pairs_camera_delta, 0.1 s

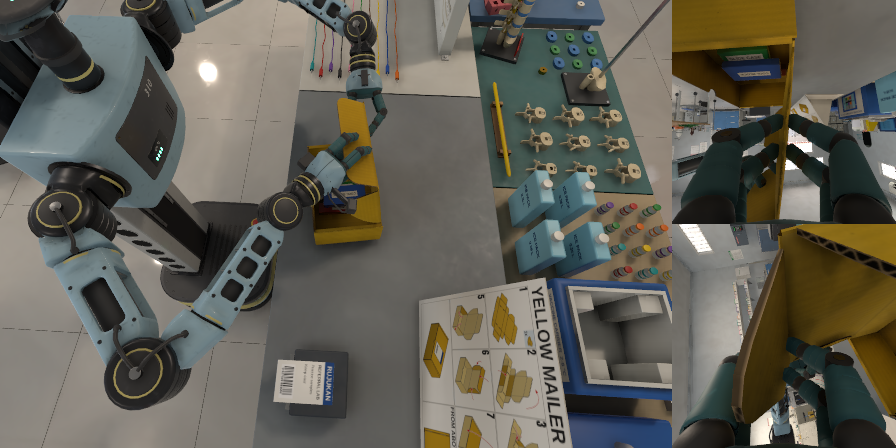R 46 -156 700, 66 -62 43, -22 39 90, 0, tips 19 -5 130, 19 8 131, -19 4 129, -19 -8 131. L 71 -219 815, 7 99 11, 100 -7 -4, 0, tips 19 9 129, 19 -6 128, -19 -11 129, -19 8 128. Base. Camera 825, -1 -40 -92

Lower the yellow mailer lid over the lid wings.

R: position x=-2 y=+3 z=+7 rotation rx=-0.2 ry=+13.5 rz=-5.3 thumb thumb_x=+0 thumb_y=+18 thumb_z=-10 index index_x=+0 index_y=-29 index_z=-19 middle middle_x=+0 middle_y=-23 middle_z=-14 ring ring_x=+0 ring_y=+34 ring_z=-22 | L: position x=+0 y=+0 z=-1 rotation rx=+0.0 ry=-0.3 rz=+0.0 thumb thumb_x=+0 thumb_y=-14 thumb_z=-6 index index_x=+0 index_y=+22 index_z=-14 middle middle_x=+0 middle_y=+24 middle_z=-13 ring ring_x=+0 ring_y=-22 ring_z=-13
